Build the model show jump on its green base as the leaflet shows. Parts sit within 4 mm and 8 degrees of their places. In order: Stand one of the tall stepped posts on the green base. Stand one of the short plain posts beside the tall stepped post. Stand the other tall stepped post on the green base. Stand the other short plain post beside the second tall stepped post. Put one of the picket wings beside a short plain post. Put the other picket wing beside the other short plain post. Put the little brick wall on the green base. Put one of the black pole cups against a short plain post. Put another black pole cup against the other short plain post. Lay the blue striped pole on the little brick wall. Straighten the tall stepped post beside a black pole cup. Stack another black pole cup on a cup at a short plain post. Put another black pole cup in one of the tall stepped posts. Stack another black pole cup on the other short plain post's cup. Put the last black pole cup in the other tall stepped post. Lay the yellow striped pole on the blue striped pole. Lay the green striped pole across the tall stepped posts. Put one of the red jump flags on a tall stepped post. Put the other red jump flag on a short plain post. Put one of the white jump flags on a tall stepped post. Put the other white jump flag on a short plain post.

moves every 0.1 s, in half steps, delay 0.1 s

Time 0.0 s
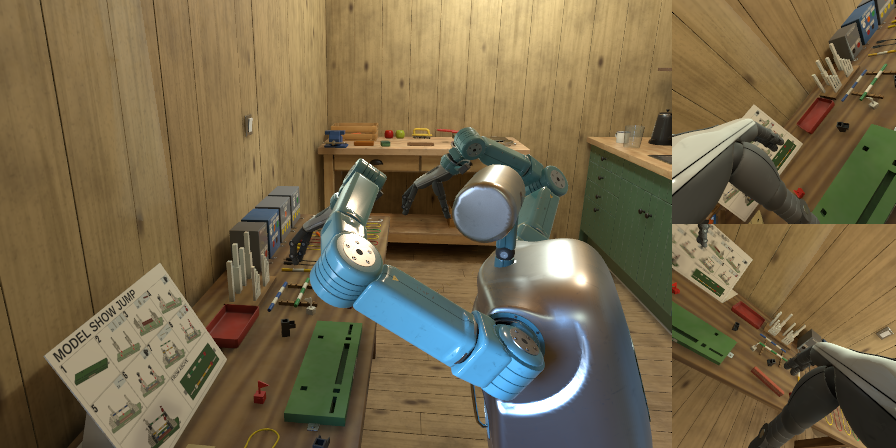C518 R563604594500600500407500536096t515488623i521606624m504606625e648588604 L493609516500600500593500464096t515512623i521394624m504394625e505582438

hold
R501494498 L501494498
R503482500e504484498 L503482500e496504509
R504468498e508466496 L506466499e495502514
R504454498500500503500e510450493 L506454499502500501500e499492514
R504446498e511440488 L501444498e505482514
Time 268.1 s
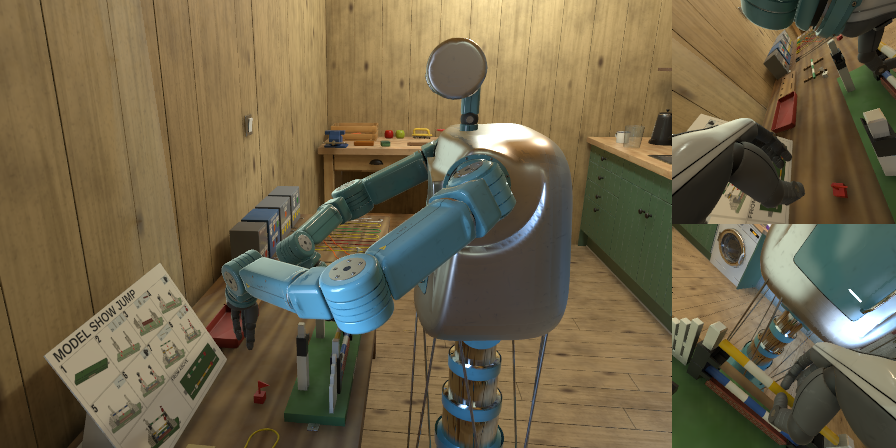C518 R504654525500600501599500485001t518534606i519556608m506544563e512592584 L451645496500600500541500409033t516477625i521430626m504430626e509585423

hold
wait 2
R499500502
R500504500
R502508501502500501500
R503510500
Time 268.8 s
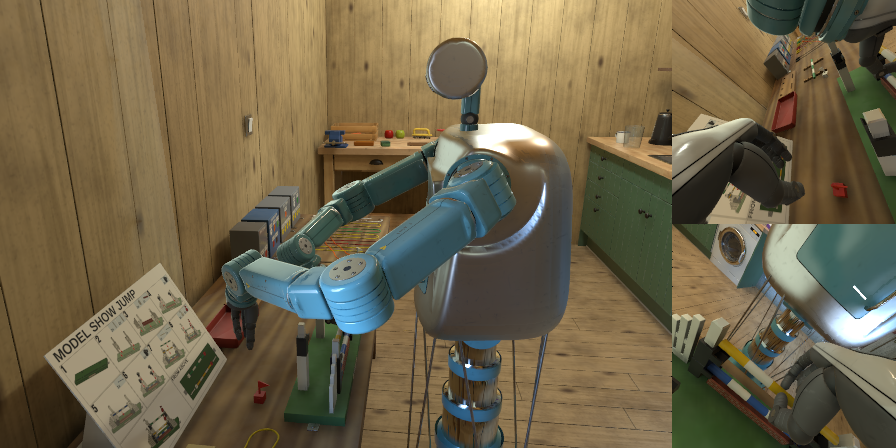C518 R504656525500600500599500485001t518534606i519556608m506544563e512593584 L451645496500600500541500409033t516477625i521430626m504430626e509585423

R501508498
R500508500
R500510500
R500512500
R501512498
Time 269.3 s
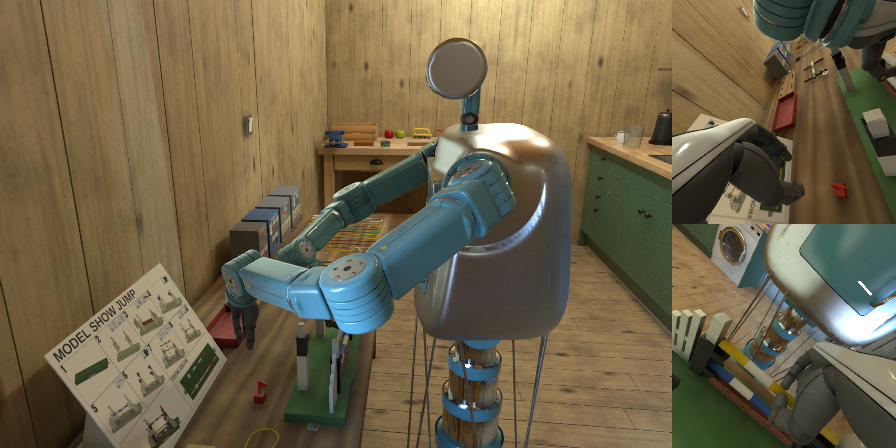C518 R504658525500600501599501485001t518534606i519556608m506544563e513594584 L451645496500600500541500409033t516477625i521430626m504430626e509585423

R500510500
R500510500
R500512500
hold
hold
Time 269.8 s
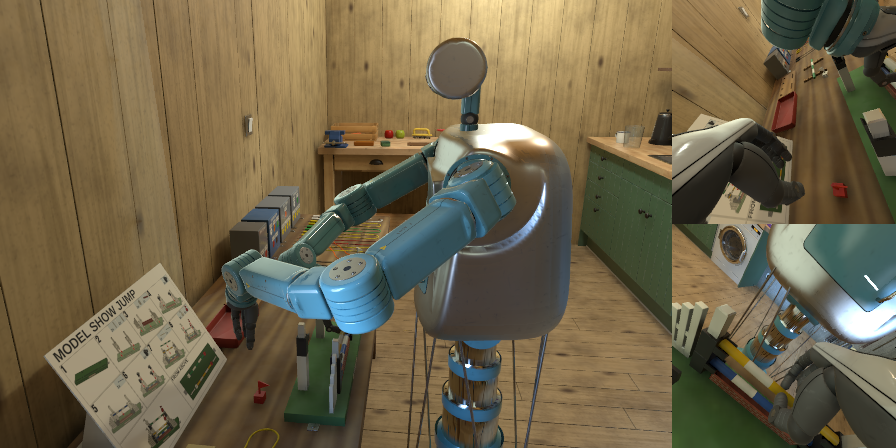C518 R504661525500600501599500485001t518534606i519556608m506544563e513595583 L451645496500600500541500409033t516477625i521430626m504430626e509585423

hold
Rt501504499i501496498
Rt500501500i500499500
Rt500499500i500501500
Rt500498500i500502500
Rt500497500i500503500
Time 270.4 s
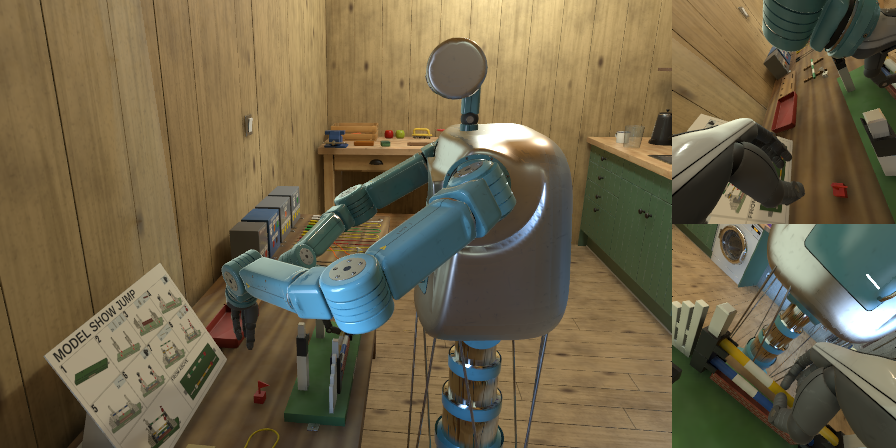C518 R504661525500600501599500485002t518534607i519557608m506544563e513595583 L451645496500600500541500409033t516477625i521430626m504430626e509585423

Rt500496500i499505500m500500501
Rt500494501i499508499m500499505
Rt500496500m500498507
Rm500499507
Rm500500506
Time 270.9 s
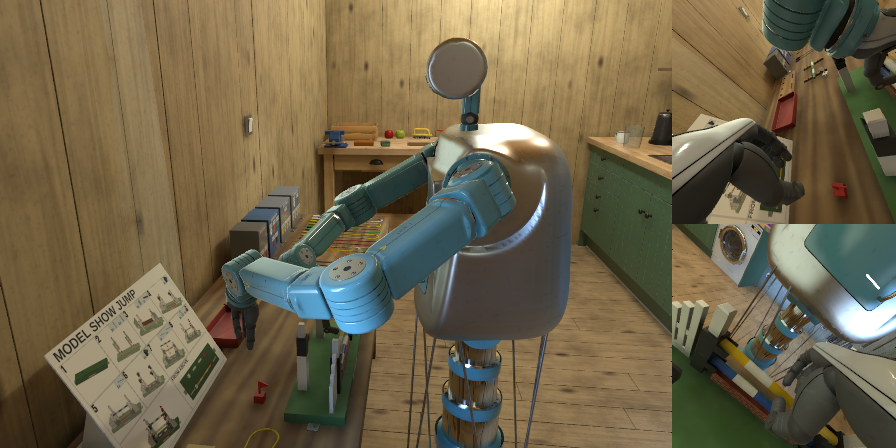C518 R504661525500600501599500485011t518528607i518565607m506543568e513595583 L451645496500600500541500409033t516477625i521430626m504430626e509585423

hold
hold
hold
Rm500500501
R500494500
R500482500
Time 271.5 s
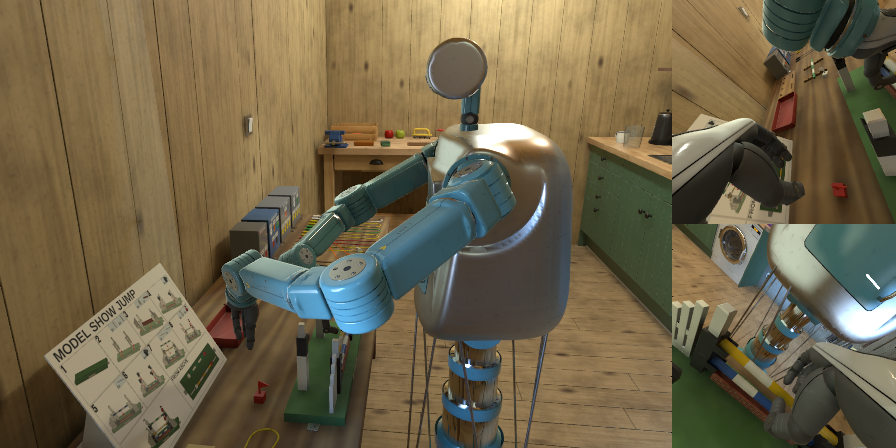C518 R504661525500600501599500485012t518528606i518566607m506543574e513595583 L451645496500600500541500409033t516477625i521430626m504430626e509585423

R495470504501506498500
R486462509501516498500
R470466520500530500500
R449482535500542500500e494486548
R435496544500550500500e499490549
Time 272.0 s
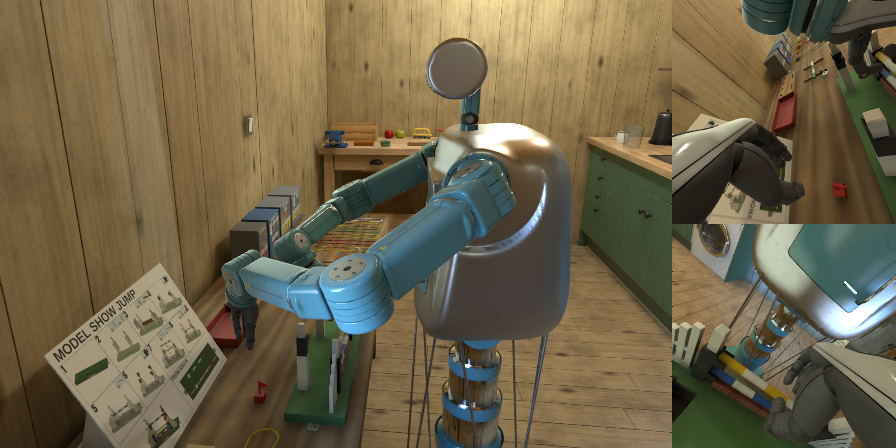C518 R499654528500600502595500469012t518528606i518566607m506543574e512593588 L451645495500600500541500409033t516477625i521430626m504430626e509585423

R431502546500554500500e503496547
R431504546499556502500e503498542
R430506548499554502500
R431508549500554500500
R433510547500554500500
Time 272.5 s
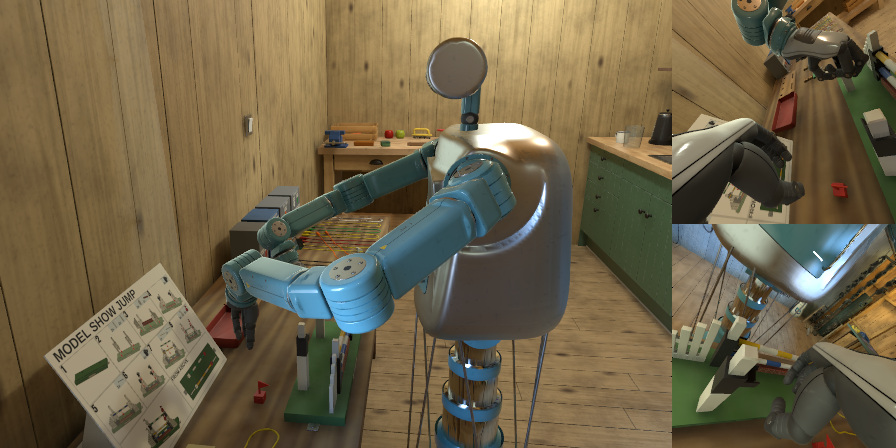C518 R481654540501600501569500428012t518528606i518566607m506543574e512591599 L451644496500600500541500409033t516477625i521430626m504430626e509585423

R433508547500554500500
R435508551500554503500
R439508555500554503500
R443508560502554501500
R450508565500554500500
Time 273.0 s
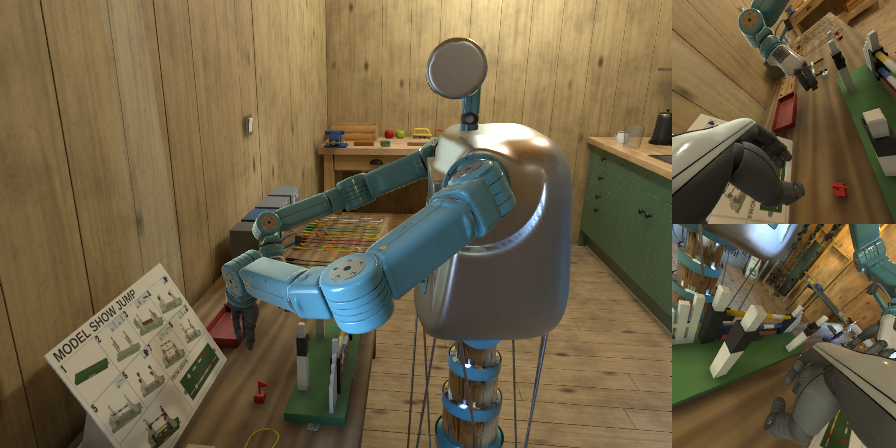C518 R464657554501600501526501403012t518528606i518566607m506543574e514592606 L451645496500600500541500409033t516477625i521430626m504430626e509585423

R456508569499554502500e517496548
R465508574500554503500e523496557
R474508578502554501500e529500561
R485510581500554500500e537504565
R495508581499552502500
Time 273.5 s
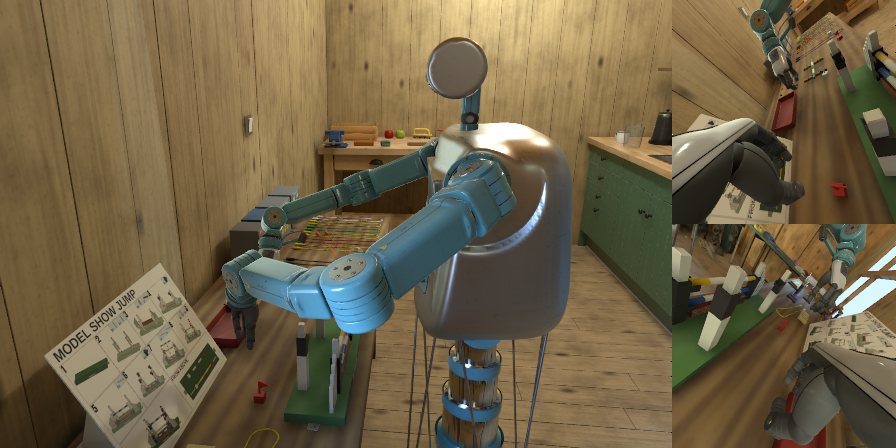C518 R455659573501600501476501403012t518528606i518566607m506543574e519592619 L452645496500600500541500409033t516477625i521430626m504430626e509585423

R504506582500552503500
R512508581502554501500
R518508580500554500500
R524508578500554500500
R529506579500554500500
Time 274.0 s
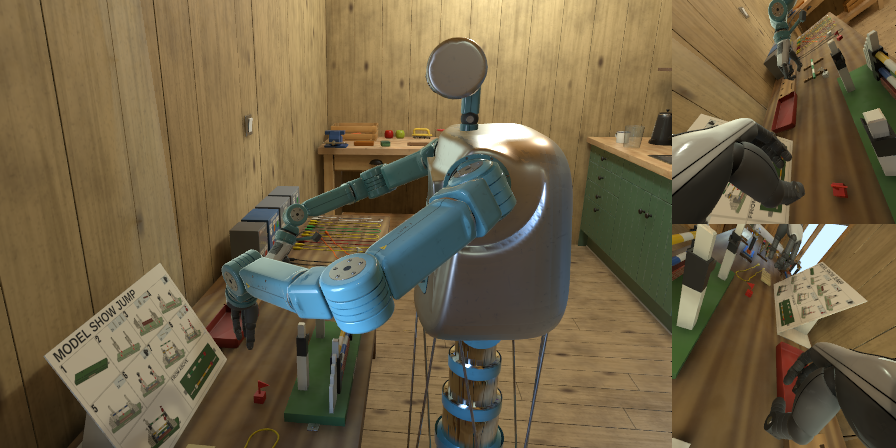C518 R457661595501600501433501425012t518528606i518566607m506543574e533591637 L451645496500600500541500409033t516477625i521430626m504430626e509585423

R530506577500556500500e553478549
R531508575500556500500
R531506575499554502500
R531512575500554500500
R530518574500554500500
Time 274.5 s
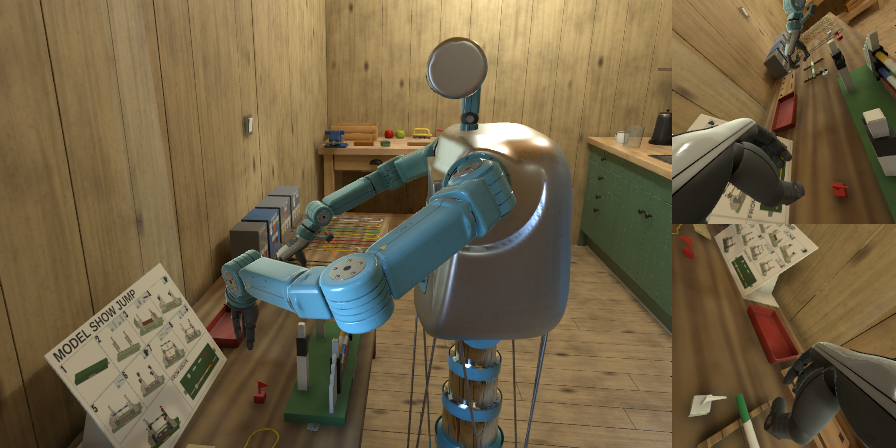C518 R465663615500600500406500466012t518528606i518566607m506543574e547587649 L451645496500600500541500409033t516477625i521430626m504430626e509585423

R528528570500554500500
R525540563500554500500
R518548546500546500500
R511546526500528500500
R504534511500512500500
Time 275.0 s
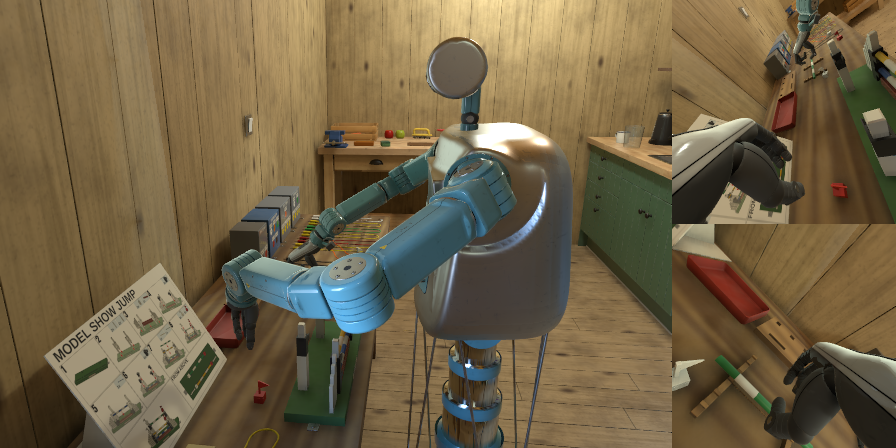C518 R471672631501600500401501510012t518528606i518566607m506543574e557591651 L451645496500600500541500409033t516477625i521430626m504430626e509585423

hold
hold
hold
R500516497502502501500
R499532494t500501500
